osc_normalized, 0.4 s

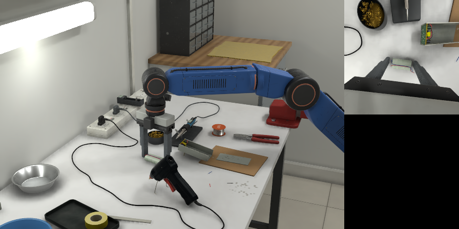R 514 795 15, 0 1 -100, -86 -52 0, 86. Camera -877 1313 790, 85 -36 -38, -39 -92 0

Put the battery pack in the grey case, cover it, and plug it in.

[0.001, -0.002, 0.002, 0.000, 0.000, 0.000, -0.27]
